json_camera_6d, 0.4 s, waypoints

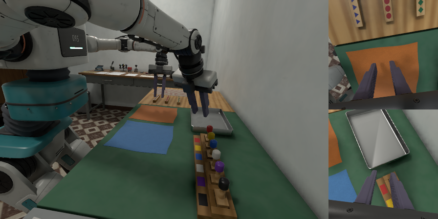R 131 6 592, 29 69 67, 77 25 -59, 32. L -31 -81 931, -8 99 15, 99 10 -14, 32. Base. Camera 1094, 5 -94 -34
{"right": {"position": [0.131, 0.006, 0.592], "rotation": [0.572, -0.681, 0.458, 0.769, 0.249, -0.590], "gripper": 0.032}, "left": {"position": [-0.031, -0.081, 0.931], "rotation": [0.152, -0.138, 0.979, 0.985, 0.098, -0.140], "gripper": 0.032}, "base": [0.000, 0.000, 0.000]}

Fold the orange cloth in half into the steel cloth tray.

{"right": {"position": [0.026, -0.032, 0.687], "rotation": [0.327, -0.566, 0.757, 0.944, 0.153, -0.293], "gripper": 0.032}, "left": {"position": [-0.032, -0.059, 0.938], "rotation": [0.153, -0.138, 0.979, 0.985, 0.098, -0.140], "gripper": 0.032}, "base": [0.000, 0.000, 0.000]}
